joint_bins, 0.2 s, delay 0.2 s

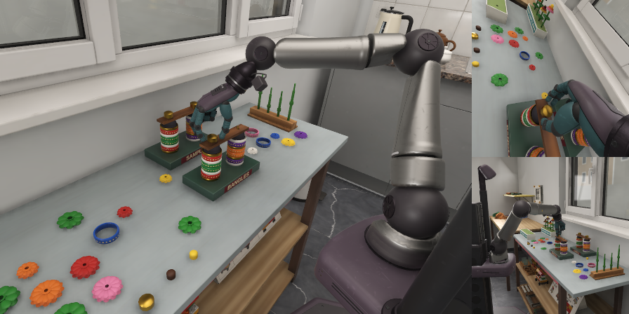R joints 37 41 85 94 -28 49 -23, 487 245 162, 1 -1 -100, 36 93 -1, 36, tips 14 22 124, 24 72 125, 6 72 125, -10 40 66, -22 39 60. Torso joints 467. Base. Camera -120 596 536, 69 -49 -53, -54 -84 8

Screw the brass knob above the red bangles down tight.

101 147 132 93 126 185 66 96 128 128 128 128 128 128 128 128 128 128 128 128 128 128 128 128 128 128 128
